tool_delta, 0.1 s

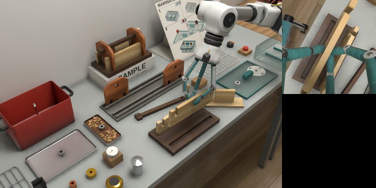R 153 712 827, -29 91 -30, -66 4 75, 6, tips 0 -15 199, 5 5 198, -3 5 199. Base. Camera 865, -2 63 77, 100 3 0

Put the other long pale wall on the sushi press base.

R486491540501500500503t500517494i483489492m516486491 B500500500
